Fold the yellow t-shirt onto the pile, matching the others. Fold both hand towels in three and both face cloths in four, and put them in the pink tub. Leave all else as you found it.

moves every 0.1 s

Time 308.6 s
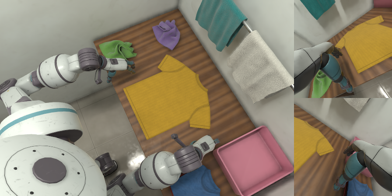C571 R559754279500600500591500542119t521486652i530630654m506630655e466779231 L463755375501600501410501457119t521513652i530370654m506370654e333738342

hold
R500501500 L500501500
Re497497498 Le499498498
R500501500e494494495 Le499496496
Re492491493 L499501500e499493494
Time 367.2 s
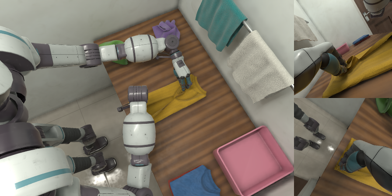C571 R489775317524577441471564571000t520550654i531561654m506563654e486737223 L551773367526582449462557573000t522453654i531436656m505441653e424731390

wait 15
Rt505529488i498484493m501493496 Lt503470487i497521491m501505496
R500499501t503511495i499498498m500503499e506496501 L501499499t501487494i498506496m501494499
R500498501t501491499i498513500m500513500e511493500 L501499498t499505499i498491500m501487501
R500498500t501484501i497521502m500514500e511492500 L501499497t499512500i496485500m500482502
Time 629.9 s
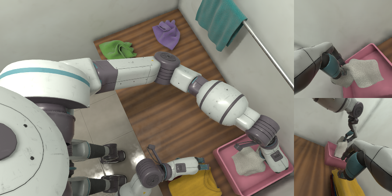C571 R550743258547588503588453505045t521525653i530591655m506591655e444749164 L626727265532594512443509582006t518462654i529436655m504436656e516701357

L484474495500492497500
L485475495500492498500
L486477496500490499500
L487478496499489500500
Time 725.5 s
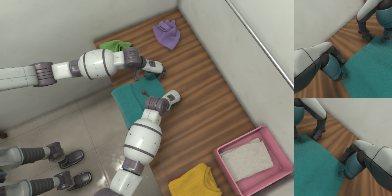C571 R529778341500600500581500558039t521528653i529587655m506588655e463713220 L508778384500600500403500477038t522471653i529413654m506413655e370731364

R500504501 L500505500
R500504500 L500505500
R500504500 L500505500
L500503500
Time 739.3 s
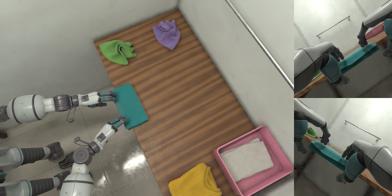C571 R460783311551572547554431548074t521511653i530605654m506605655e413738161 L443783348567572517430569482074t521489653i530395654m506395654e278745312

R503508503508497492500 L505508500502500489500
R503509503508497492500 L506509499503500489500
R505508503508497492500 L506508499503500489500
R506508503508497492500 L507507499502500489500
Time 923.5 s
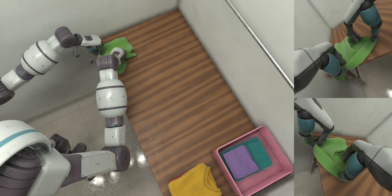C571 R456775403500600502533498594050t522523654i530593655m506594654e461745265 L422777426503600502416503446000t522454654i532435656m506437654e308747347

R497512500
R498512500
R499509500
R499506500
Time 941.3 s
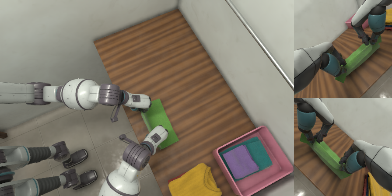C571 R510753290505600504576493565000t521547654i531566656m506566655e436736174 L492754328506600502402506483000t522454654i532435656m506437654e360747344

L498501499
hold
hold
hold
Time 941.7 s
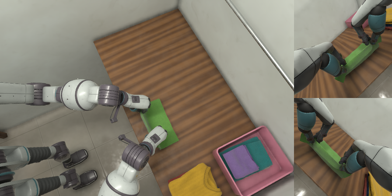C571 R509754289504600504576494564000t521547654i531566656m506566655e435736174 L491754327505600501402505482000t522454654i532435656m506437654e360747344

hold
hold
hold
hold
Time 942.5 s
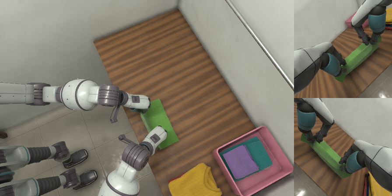C571 R509754289504600504576494564000t521547654i531566656m506566655e435736174 L491754327505600501402505482000t522454654i532435656m506437654e360747344

hold
hold
hold
hold
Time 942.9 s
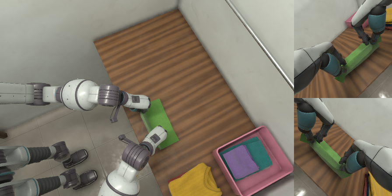C571 R509754289504600504576494564000t521547654i531566656m506566655e435736174 L491754327505600501402505482000t522454654i532435656m506438654e360747344

hold
hold
hold
hold
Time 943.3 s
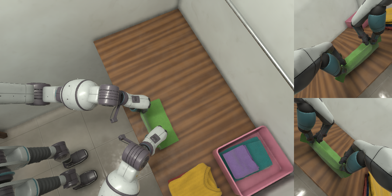C571 R509754289504600504576494564000t521547654i531566656m506566655e435736174 L491754327505600501402505482000t522454654i532435656m506438654e360747344

hold
hold
R499501499 L499501500
R495504497499500501500 L496504499500501501500
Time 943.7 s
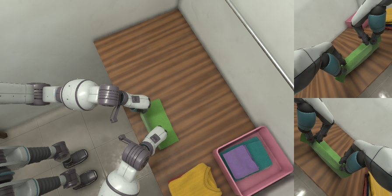C571 R509754289504600504576494564000t521547654i531566656m506566655e435736174 L491754327505600501402505482000t522454654i532435656m506438654e359747344

R491508495 L492507497500502502500
R488509494498501502500 L489509496499502502500
R487510493498501502500 L488510495499502502500
R487510493498500502500 L488510496500502503500
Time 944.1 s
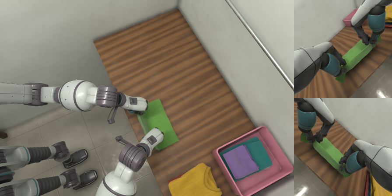C571 R504758287502600502577498564000t521547654i532566656m506566655e432737172 L487758325503600500401503485000t522454654i532435656m506438654e356748344

R489510494498500502500 L490510496500503503500
R497506497498500503500 L497508499500502504500
R505505501497500504500 L505505503499501505500
R511504504497500504500 L510504505499500505500
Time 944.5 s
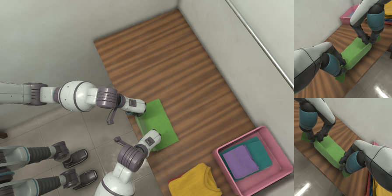C571 R502761286498600499577502564000t521547654i532566656m506566655e432737172 L485761324497600500401497487000t522454654i532435656m506438654e357747345

R512505505497500504500 L511505506499500505500
R511506504496500504500 L511506506500500506500
R512505505496500504500 L512505506500500506500
R513506505496500504500 L512506506499500506500
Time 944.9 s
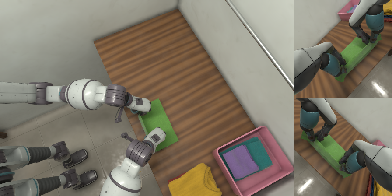C571 R505763287493600494577509563000t521547654i532566656m506566655e437737178 L489763326491600499401490487000t522454654i532435656m506438654e364745345

R514508505496500505500 L513508506499500506500
R514510505496500505500 L513510507500500506500
R514510506496500505500 L514511507500501506500e520492506
R514510506496500504500 L513510507499501506500e519488514
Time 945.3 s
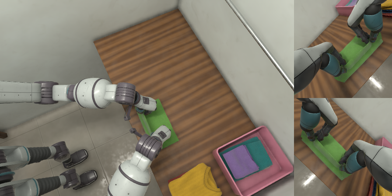C571 R511767290485598488576519562000t521547654i531566656m506566655e443736185 L494767328481598498403481487000t522454654i532435656m506438654e372743345

R514510506496500504500 L513509507499500506500e519485519
R514509506496500504500 L513509508500500505500e518487513
R513510505497500504500 L513510507500500505500e517491505
R514509504497499503500 L513510506499500504500e517492501
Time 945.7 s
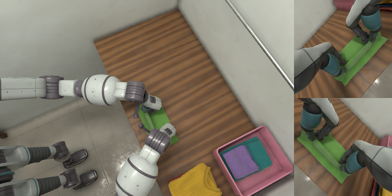C571 R516771292479596484575527561000t521547654i531566656m506566655e448734192 L499771331474596497404474487000t522454654i532435656m506438654e380738350

R513508504497499502500 L513508506499500504500e516490506
R509504503498500501500 L508505505e510492508
hold
hold
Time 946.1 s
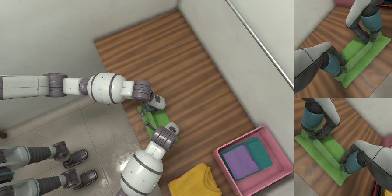C571 R520774294476595480573531560000t521547654i531566656m506566655e450733195 L503774332469595496406469488000t522454654i532435656m506438654e385735352

hold
hold
hold
hold
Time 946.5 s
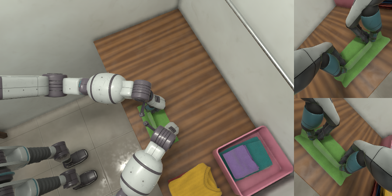C571 R519773294476595481574531560000t521547654i531566656m506566655e450733195 L503773332470595496406469488000t522454654i532435656m506438654e385735352

hold
hold
hold
hold
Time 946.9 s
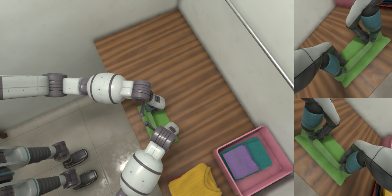C571 R519773294476595481574531560000t521547654i531566656m506566655e450733195 L503773332470595496406469488000t522454654i532435656m506438654e385735352

hold
hold
hold
hold
hold
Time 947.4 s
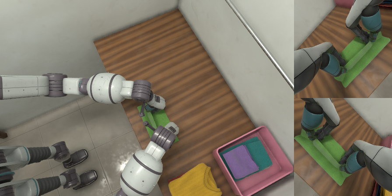C571 R519773294476595481574531560000t521547654i531566656m506566655e450733195 L503773332470595496406469488000t522454654i532435656m506438654e385735352

hold
hold
hold
hold
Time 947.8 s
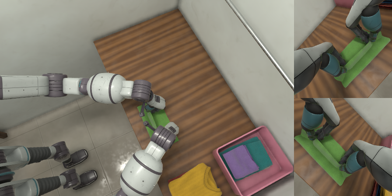C571 R519773294476595481574531560000t521547654i531566656m506566655e450733195 L503773332470595496406469488000t522454654i532435656m506438654e385735352

hold
hold
hold
hold
hold
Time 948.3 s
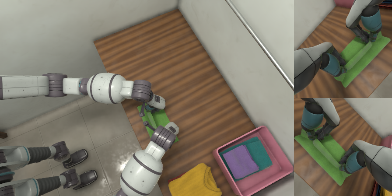C571 R519773294476595481574531560000t521547654i531566656m506566655e450733195 L503773332470595496406469488000t522454654i532435656m506438654e385735352

hold
hold
hold
hold
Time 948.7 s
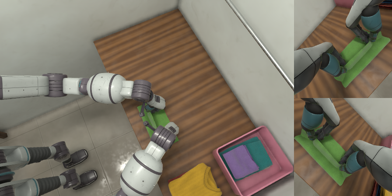C571 R519773294476595481574531560000t521547654i531566656m506566655e450733195 L503773332470595496406469488000t522454654i532435656m506438654e385735352

hold
hold
hold
hold
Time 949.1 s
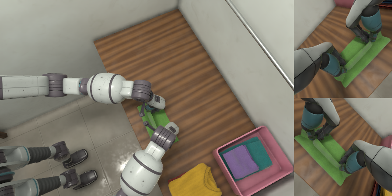C571 R519773294476595481574531560000t521547654i531566656m506566655e450733195 L503773332470595496406469488000t522454654i532435656m506438654e385735352

hold
hold
hold
hold
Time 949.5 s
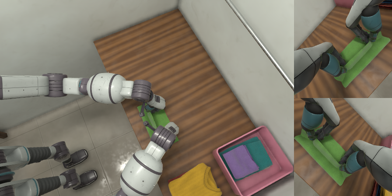C571 R519773294476595481574531560000t521547654i531566656m506566655e450733195 L503773332470595496406469488000t522454654i532435656m506438654e385735352

hold
hold
hold
hold
hold
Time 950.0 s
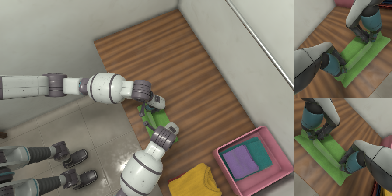C571 R519773294476595481574531560000t521547654i531566656m506566655e450733195 L503773332470595496406469488000t522454654i532435656m506438654e385735352

hold
hold
hold
hold
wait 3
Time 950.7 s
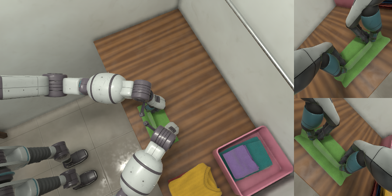C571 R519773294476595481574531560000t521547654i531566656m506566655e450733195 L503773332470595496406469488000t522454654i532435656m506438654e385735352

hold
R504500500 L503501502501500499500
R508501502501500499500 L506501504
R510501503502500498500 L508502505501500498500
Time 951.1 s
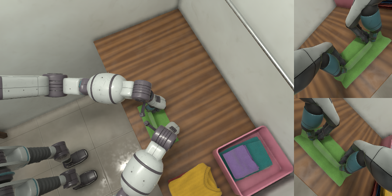C571 R521773294477595481574530561000t521547654i531566656m506566655e451733196 L504773333471595496405470487000t522454654i532435656m506438654e385735352

R510501503502500498500 L508502506500500497500
R509501503501500497500 L508501505
R508501502501500498500 L508500505501501498500
R505501501
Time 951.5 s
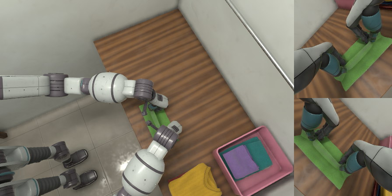C571 R524774296479596483575527561000t521547654i531566656m506566655e451732197 L507774334473596496405473487000t522454654i532435656m506438654e386734352

hold
R501500499500499499500
hold
hold
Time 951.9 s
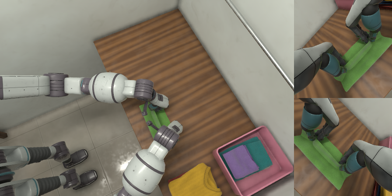C571 R525774296480597484574526562000t521547654i531566656m506566655e451732197 L508774334474597497404474487000t522454654i532435656m506438654e386734352

L500501502500500500500
Rt504532487i497479491m500491495 L500501502500500499500t503470488i497521491m500507496
R500500499501500498500t502511494i498497497m500505498 L500500501500500498500t501490495i498498499m499492499
R499500499502500497500t500483500i499520500m500517500 L499499501501500497500t500517500i500482501m500473501
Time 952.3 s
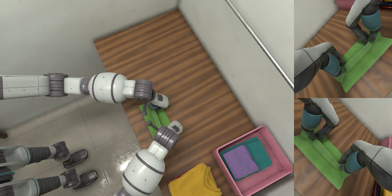C571 R525774296480597484575525562000t522547654i533566656m506566655e451733196 L508774334475597497404475487000t520454654i528434656m506438654e386735352

R498500499503500497500t500476500i499527500m501523501 L498500501501500496500t501528501i503472500m500468501
R499500500503500497500t500469500i498525499m500519500 L498500499501500496500t500531500i501473498m501475500
R499500501503500497500t500482499i499516498m500516499 L499500498500500496500t500516500i500483498m500488500
R499500501503500497500t499493500i499506499m500509500 L500500499500500496500t500504499i500494499
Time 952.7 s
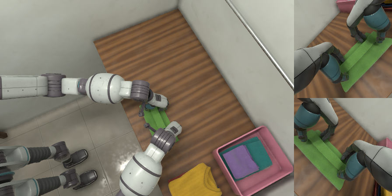C571 R525774296485598488576520562048t522522654i530592655m506589654e448734194 L508774334480598498403480487054t521480653i530406655m506405654e382736352

R498500500503500497500 L500501499500500496500m500499500
R498500500502500497500t500501500 L499500499501500496500i500501500
R498501500502500497500 L499500499501500496500t500499500
R498501501503500497500 L499501499500500496500
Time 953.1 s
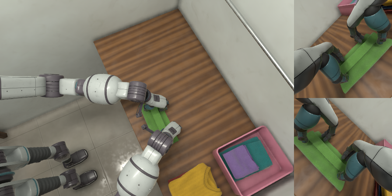C571 R524774296490599492576513563057t521519653i530596655m506596655e446735191 L508774334487599499402487487057t521481653i530404655m506403654e379738352

R499500500503500497500 L499501499500500496500
R499500500502500497500 L499500499501500496500
R499500500502500497500 L499500499501500496500
R498501500503500497500 L499501499500500496500
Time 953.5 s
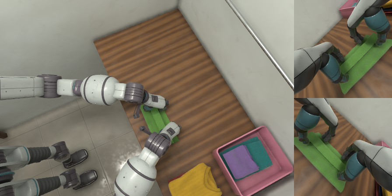C571 R524774297494600495577508563057t521519653i530596655m506596655e444736189 L508774334492600499401492487056t521480653i530404654m506403654e376739352

R499500500503500496500 L499500499500500496500
R498500500503500497500 L499499499501500496500
R498501501503500497500 L499500499501500496500
R499502501502500497500 L500502499500500496500
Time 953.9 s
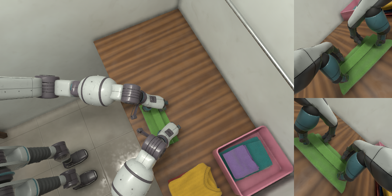C571 R524774297499600499577501564057t521519653i530596655m506596655e441738187 L508774333498600500401498487056t521480653i530404654m506403654e372740352

R501504501502500497500 L501504500500500496500
R503504501502500497500 L502504502500500496500
R504504501502500498500 L504504503500500497500
R505502502502500498500 L506502503501500498500
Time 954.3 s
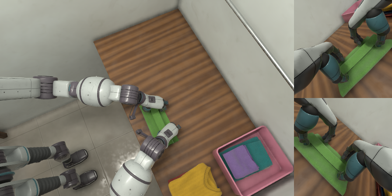C571 R525776297503600502577497564057t521519653i530596655m506596655e439738186 L509776334503600500401503487056t521480653i530404654m506403654e370741351

R507501503 L508501503501500498500
R509501504 L508501503
R509500504 L509500504
R509500504 L509500504
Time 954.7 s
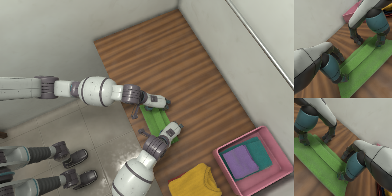C571 R528776299504600503577495564057t521519653i530596655m506596655e440738188 L512776335505600501401505487056t521480653i530404654m506403654e372741351

R509500504 L508500504
R509500503 L508500503
R508499503 L509500503
R508499504 L509500504
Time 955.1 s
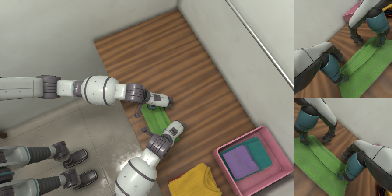C571 R532776300504600503577495564057t522519653i530596655m506596655e442737190 L516776337505600501401505487056t521480653i530404654m506403654e375740351

R509500504 L508500504
R507500503 L507499503
hold
L501500501
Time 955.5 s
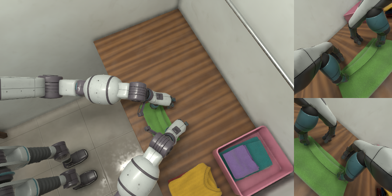C571 R534776302504600503577495564057t522519653i530596655m506596655e444736192 L519776338505600501401505487056t521480653i530404654m506403654e378739351

R500500500
hold
hold
hold
R500500501 L500501501
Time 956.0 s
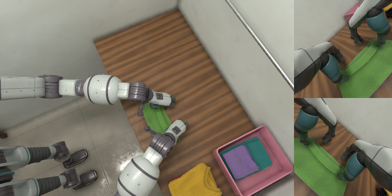C571 R534776302504600503577495564057t522519653i530596655m506596655e444736192 L519776338505600501401505487056t521480653i530404654m506403654e378739351

hold
hold
hold
R503500501 L503500501
R506500503 L506500503
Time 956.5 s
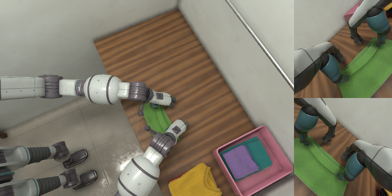C571 R535776302504600503577495564057t522519653i530596655m506596655e444736193 L519776339505600501401505487056t521480653i530404654m506403654e378738351

R508500504 L508500504
R509500504e507496503 L509500504
R509500503e507496503 L509500503
R508500503e505497504 L509499503
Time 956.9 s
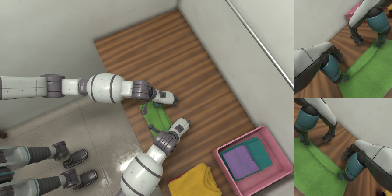C571 R539776304504600503577495564057t522519653i530596655m506596655e447735195 L523776340505600501401505487056t521480653i530404654m506403654e381737351

R508499504e504497506 L508500503
R509499504e505497506 L508500504
R509499504 L509499504
R508500503 L508499504
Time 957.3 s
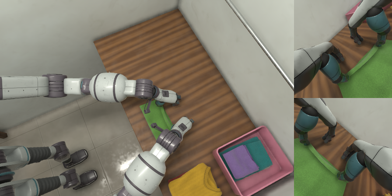C571 R542776305504600503577495564057t522519653i530596655m506596655e449734197 L526776342505600501401505487056t521480653i530404654m506403654e385735351

R507497503 L507497503
R507494503 L506496503
R505494503 L505494502
R505493502 L505493502
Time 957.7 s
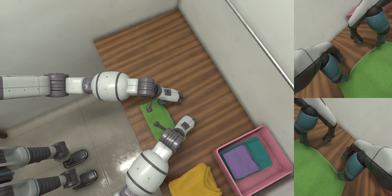C571 R545774306504600503577495564057t522519653i530596655m506596655e451733199 L529774343505600501401505487056t521480653i530404654m506403654e387734351

R503496501 L503495501
hold
L500500500
hold
hold
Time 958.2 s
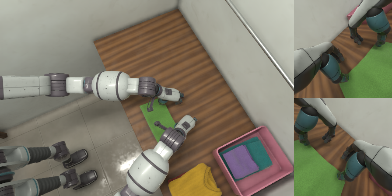C571 R545773307504600503577495564057t522519653i530596655m506596655e452732200 L530773343505600501401505487056t521480653i530404654m506403654e388734351

hold
R496491495502501498500t500498500i500502500m500502500 L499493498500504500500t500498500i500502500m500502500
R491483490504501496500 L498486496500509500500t500495500i500505500m500505500
R488480486504501495500 L498482495500510500500
